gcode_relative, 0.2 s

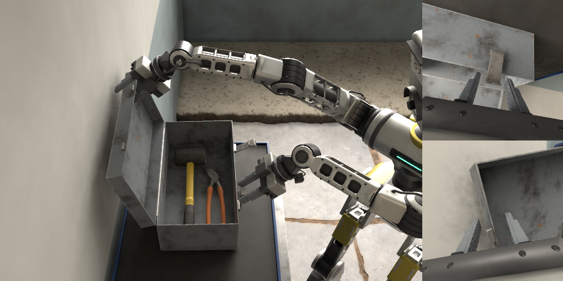R 561 -661 325, 58 -53 -62, -45 42 -79, 46. L 476 -277 156, 55 -50 -67, 67 74 0, 45. Camera 1063 228 1163, -47 -51 -72, -72 69 -1

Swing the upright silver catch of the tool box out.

T1 G91 G1 X0.6 Y0.1 Z0.5
T2 G91 G1 X0.4 Y-0.2 Z-0.8
